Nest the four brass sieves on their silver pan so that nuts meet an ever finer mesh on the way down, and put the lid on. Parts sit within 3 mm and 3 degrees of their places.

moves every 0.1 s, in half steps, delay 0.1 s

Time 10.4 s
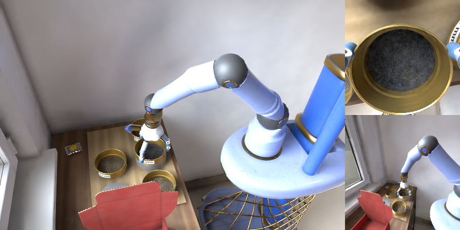C542 R485729445492600503545501589125t500428648i561534647m439534647e545612418

hold
Rt500506502i492494502m508494502
R500496500t500501500i500500501m500500501
R500494500t500499500i501501500m499501500
R500492500t500499500i501501500m499501500
R502482496t500498500i501501500m499501500
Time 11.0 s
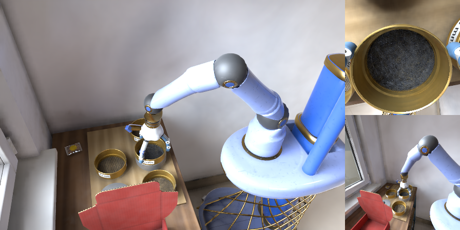C542 R485728445491600503545501589129t500426648i562535648m437535647e546612418

R503470488500498502500t500497500i502501500m498501500
R512466465501492508500t500493500i508504500m493504500
R518470442502486516500t500494499i507504499m494504499
R524482428501482524500t500496499i505503499m496503499
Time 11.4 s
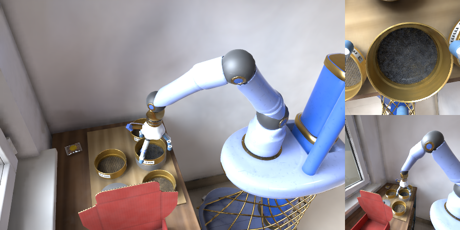C542 R487721438485599503540503592142t500419647i569539647m431539647e554606416

R524496424499480528500
R524502422497478530500i501501500m499501500
R527504418495476526500
R527506416494474515500
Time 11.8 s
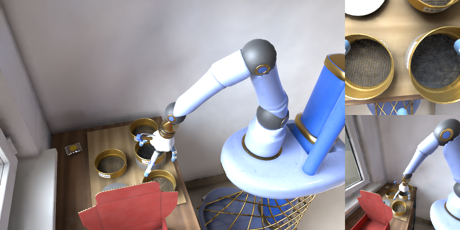C542 R492721422466594498524511596142t500418647i571541647m429541647e564600419

R525508420493476505500
R519508438494480501500
R512504459494486499500
R506502483
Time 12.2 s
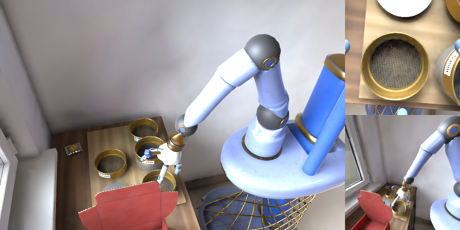C542 R496723409464593490510515598142t500418647i571541647m429541647e565599421

R503500494
hold
hold
R498524500503500490500
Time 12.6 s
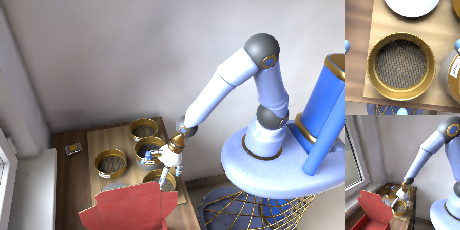C542 R496723408464593489509516598142t500418647i571541647m429541647e565598422

R496550500506500481500
R494564499507500477500
R494560499506500479500
R496546500503500486500
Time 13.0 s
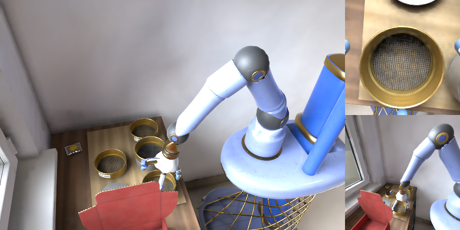C542 R495735408478597493511510599142t500418647i571541647m429541647e555607413

R498530498501500494500
R500514502
R500502500500500500500
hold
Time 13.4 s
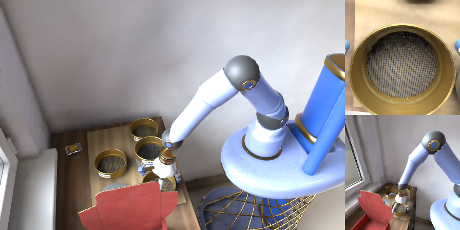C542 R495739408481598493511509599142t500418647i571541647m429541647e552610411

R500500500
Rt500503500i497499500m502499500
Rt500509500i493496500m507496500
Rt500512500i490495500m510495500
Rt500511499i491495499m509495499
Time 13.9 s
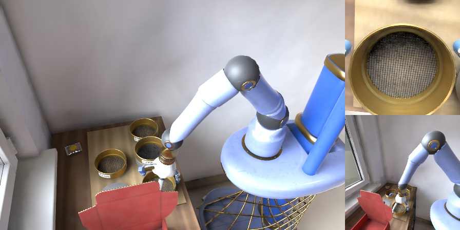C542 R495739408481598493511509599136t500424647i566538647m434538647e552610411

Rt500508499i491495499m509495499
Rt500498501i497498501m504498501
Rt500503504i490494504m511493504
Rt500510504i483490504m518489504
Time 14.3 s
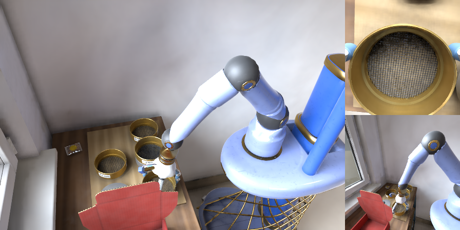C542 R495739408481598493511509599129t500427646i562536646m437536646e552610411

R500496500t500513502i482490503
R500484500t500513502m518490503
R500466502t500512502
R498440504500504500500t500511502
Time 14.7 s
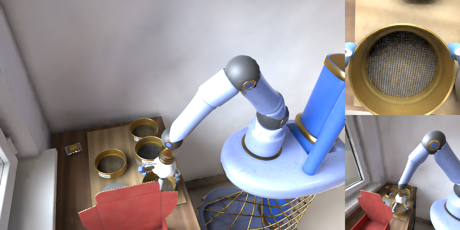C542 R495737408481598493511509599126t500429648i561535647m438535647e554608411

R495416510500508500500
R492404521502512500500
R488408537502516500500
R481432560500520500500
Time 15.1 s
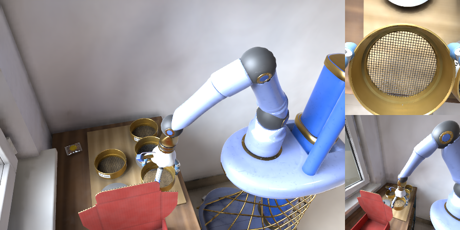C542 R494720411481598494518509598127t500428648i561535647m438535647e566601413

R477460584500522498500
R475484598500522498500
R475500600502522500500
R478510594502522500500
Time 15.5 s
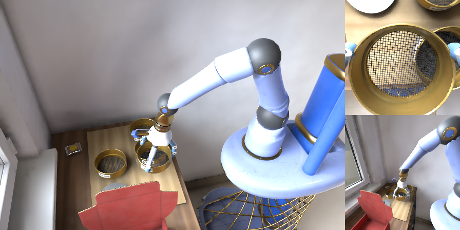C542 R489712428481598497532509594127t500428648i561535647m438535647e563600419

R479512584500520500500
R485510561500514500500
R492508537502508500500
R496502516502504502500i484489503m518489503
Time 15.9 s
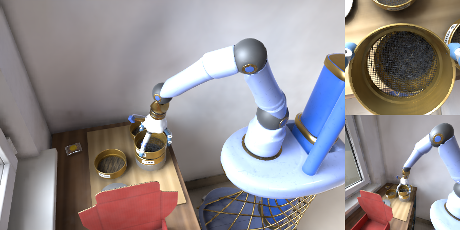C542 R485715444481598499544509590127t500428648i561535647m438535647e556603422

R499500506
hold
hold
R500504498500500498500
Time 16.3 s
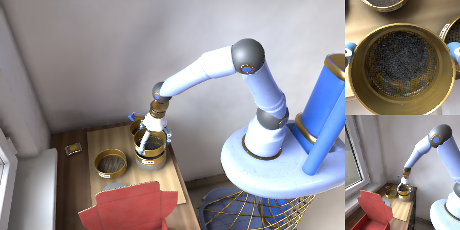C542 R485715445480598500545509589126t500428648i562535648m438535648e556603422

R500510500
R500514500500500498500
R502514500
R502512500
